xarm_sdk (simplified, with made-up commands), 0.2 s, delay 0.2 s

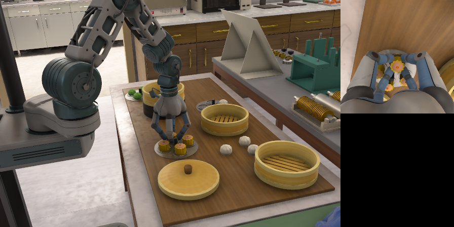R 439 42 749, 0 0 -100, 94 -33 0, 31, tips 0 -25 157, 25 0 157, 0 25 157, -25 0 157. Base. Camera 215 -960 1306, 20 89 -42, 97 -24 -5
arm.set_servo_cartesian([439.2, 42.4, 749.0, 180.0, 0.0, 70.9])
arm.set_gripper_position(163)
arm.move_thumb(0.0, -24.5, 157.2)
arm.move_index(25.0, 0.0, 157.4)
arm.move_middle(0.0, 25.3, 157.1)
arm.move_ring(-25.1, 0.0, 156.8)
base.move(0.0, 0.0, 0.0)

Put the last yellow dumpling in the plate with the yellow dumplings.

arm.set_servo_cartesian([439.3, 42.3, 749.1, 180.0, 0.0, 70.9])
arm.set_gripper_position(213)
arm.move_thumb(0.0, -28.8, 157.6)
arm.move_index(29.4, 0.0, 157.6)
arm.move_middle(0.0, 30.8, 157.4)
arm.move_ring(-30.5, 0.0, 157.1)
base.move(0.1, 0.0, 0.0)
